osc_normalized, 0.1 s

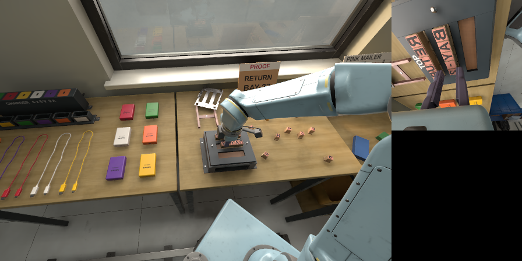R 310 329 104, -1 0 -100, -73 -69 0, 25. Base. Camera -4 230 628, 45 35 -82, 62 -78 0

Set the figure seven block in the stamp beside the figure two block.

[0.105, -0.045, 0.008, -0.002, 0.000, -0.067, 0.31, 0.000, 0.000, 0.000]
